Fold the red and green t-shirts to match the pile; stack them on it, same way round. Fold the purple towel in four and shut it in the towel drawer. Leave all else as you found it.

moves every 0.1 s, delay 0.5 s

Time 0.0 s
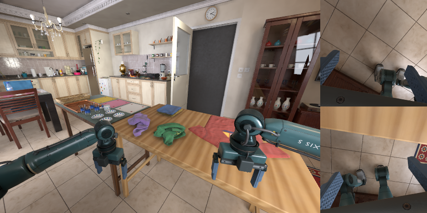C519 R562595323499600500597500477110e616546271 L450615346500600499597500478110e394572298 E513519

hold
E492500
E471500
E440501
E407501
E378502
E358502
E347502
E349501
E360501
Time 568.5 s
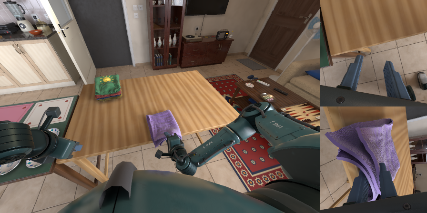C544 R509640335472545585488411543017e585575311 L424604299489590541596521480036e369553233 E485545

R498477509495500498500
R498476509495500499500
R497476509494500499500
R497477509494500498500
R497477509494500498500
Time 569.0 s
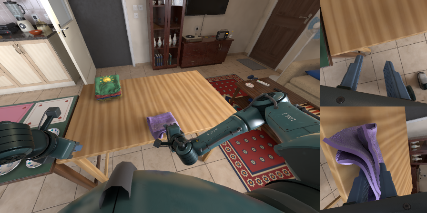C544 R508627338472552581486414550017e589566314 L424604299489590541596521480036e369553233 E485545

R497476510495500498500
R498476509494500498500e500478503
R498476508493500498500e501475503
R498476508493500498500
R498477507492500497500
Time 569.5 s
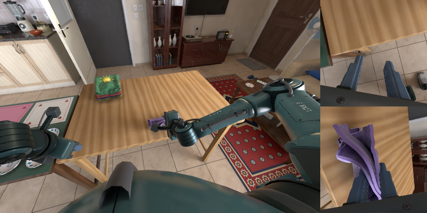C544 R507615343474561575483420558017e591556316 L424603299489590541596521480036e369553233 E485545

R498477507492500497500
R498476507492500498500
R498477507492500498500
R499476507492500498500
R498477506492500497500
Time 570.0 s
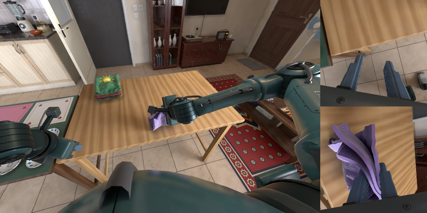C544 R506602348476570567481429568017e591544317 L424603299489590541596521480036e369553233 E485545

R499478501492500497500
R500479496491500497500
R502480493491500498500
R502481492491500498500
R502481492491500497500e497485499
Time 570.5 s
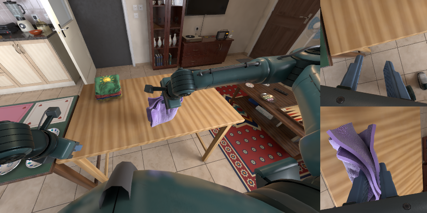C544 R505590351479580556478441577018e591535317 L424603299489590541596521480036e369553233 E485545

R501481490491500497500
R502486485492500497500
R504494480494500498500
R505496478494500498500
R505496478494500498500
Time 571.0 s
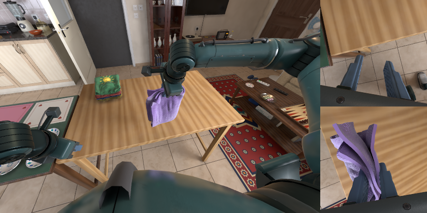C544 R505579348483589542476455586018e590528317 L424603299489590541596521480036e369553233 E485545

R505496477494500498500
R505497478494500498500
R503498486
hold
hold
